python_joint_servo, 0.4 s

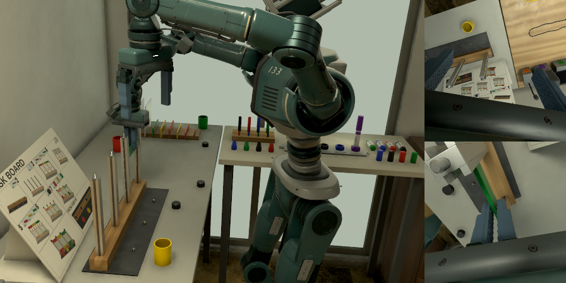R joints 107 21 -121 80 -69 69 -12, 526 -115 210, 0 0 -100, 89 -46 0, 7. L joints 142 41 -133 68 -54 101 151, 496 355 490, 0 0 -100, 70 71 0, 110. Torso joints 489. Base. Camera 538 1232 763, -19 -91 -37, -98 19 3
right.servo_j([1.860, 0.365, -2.115, 1.405, -1.207, 1.206, -0.202])
right.gripper.move(0.007)
left.servo_j([2.485, 0.710, -2.322, 1.188, -0.947, 1.757, 2.639])
left.gripper.move(0.110)
torso.move(0.489)
base.move(0.000, 0.000, 0.000)

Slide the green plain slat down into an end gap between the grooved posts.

right.servo_j([1.702, 0.323, -2.164, 1.340, -1.293, 1.076, -0.144])
right.gripper.move(0.008)
